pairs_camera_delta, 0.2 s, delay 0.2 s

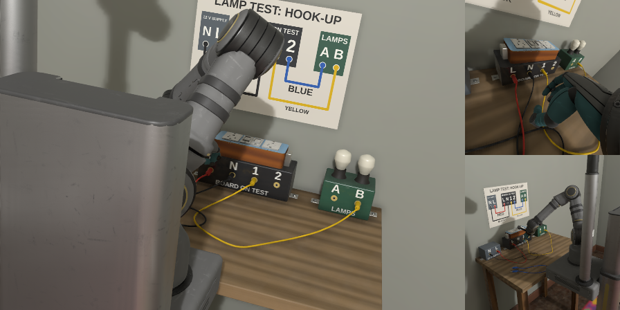R -82 24 1295, -31 67 68, 92 3 38, 14, tips 14 21 90, 14 58 91, 6 36 62. Base. Camera 596, 13 -93 -35

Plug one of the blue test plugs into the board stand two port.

position x=-116 y=-8 z=-18 rotation rx=+1.9 ry=-7.7 rz=-2.8 grip=+1 thumb thumb_x=+0 thumb_y=+0 thumb_z=+0 index index_x=+1 index_y=+0 index_z=+0 middle middle_x=+0 middle_y=+1 middle_z=-1
